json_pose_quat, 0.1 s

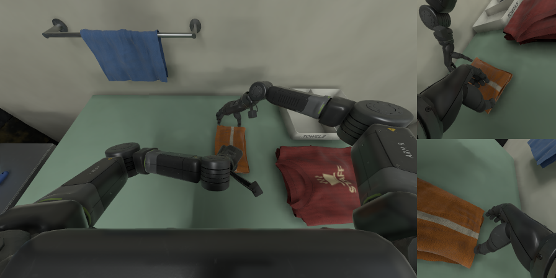R 530 -103 38, -1 -5 -100, 25 97 -5, 84, tips 15 -3 125, 21 97 126, 4 95 125, -13 94 122, -28 94 107. L 292 -90 68, 6 -3 -100, -86 51 -7, 43, tips 15 -18 124, 21 -76 125, 4 -76 125, -13 -77 121, -28 -78 110. Base. Head 0 54. Camera 83 -1 574, 55 0 -84, 0 -100 0
{"right": {"position": [0.530, -0.103, 0.038], "rotation": [0.000, 0.127, 0.992, -0.024], "gripper": 0.084, "thumb": [0.015, -0.003, 0.125], "index": [0.021, 0.097, 0.126], "middle": [0.004, 0.095, 0.125], "ring": [-0.013, 0.094, 0.122], "little": [-0.028, 0.094, 0.107]}, "left": {"position": [0.292, -0.090, 0.068], "rotation": [0.016, -0.495, 0.868, -0.029], "gripper": 0.043, "thumb": [0.015, -0.018, 0.124], "index": [0.021, -0.076, 0.125], "middle": [0.004, -0.076, 0.125], "ring": [-0.013, -0.077, 0.121], "little": [-0.028, -0.078, 0.110]}, "base": [0.000, 0.000, 0.000], "head": [0.000, 0.951]}

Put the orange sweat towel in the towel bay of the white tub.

{"right": {"position": [0.532, -0.102, 0.053], "rotation": [-0.001, 0.144, 0.989, -0.024], "gripper": 0.065, "thumb": [0.015, 0.013, 0.126], "index": [0.021, 0.089, 0.127], "middle": [0.004, 0.089, 0.125], "ring": [-0.012, 0.091, 0.122], "little": [-0.028, 0.092, 0.108]}, "left": {"position": [0.291, -0.090, 0.068], "index": [0.021, -0.075, 0.125], "ring": [-0.013, -0.076, 0.121]}, "head": [-0.001, 0.950]}
